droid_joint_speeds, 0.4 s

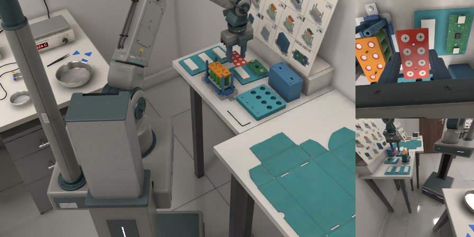R joints 20 44 -30 93 26 50 -87, 486 -359 905, 0 -1 -100, 45 -89 1, 45. Torso joints 524. Base. Camera -835 -232 1899, 71 6 -70, 2 -100 -6

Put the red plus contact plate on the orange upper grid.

[-0.24, -0.36, -0.07, 0.55, -0.09, -0.19, -0.05, 0.61, 0.001, 0.000, 0.000, 0.000]
